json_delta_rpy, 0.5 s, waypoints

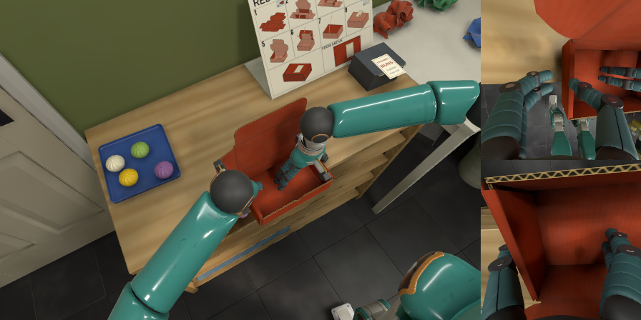R 495 16 819, 4 -3 -100, -13 99 -3, 126, tips 0 -75 146, 12 75 146, -12 73 147. L 464 207 876, 29 -13 -95, 9 -98 16, 24, tips 0 20 144, 12 -21 147, -12 -20 147. Base. Camera 217 269 1531, 46 -13 -88, -36 -93 -5

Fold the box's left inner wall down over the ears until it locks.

{"right": {"position": {"x": -0.7, "y": -4.2, "z": -9.9}, "rotation": {"roll": -3.0, "pitch": 0.0, "yaw": 0.2}, "grip": 0.93, "index": {"index_x": 0.0, "index_y": -17.7, "index_z": 4.9}, "middle": {"middle_x": 0.0, "middle_y": -2.7, "middle_z": 0.7}}, "left": {"position": {"x": 0.5, "y": 1.9, "z": -19.9}, "rotation": {"roll": 0.5, "pitch": 0.6, "yaw": 0.1}, "grip": 0.21, "thumb": {"thumb_x": 0.0, "thumb_y": 3.1, "thumb_z": 2.9}, "index": {"index_x": 0.0, "index_y": 0.1, "index_z": 0.0}}}
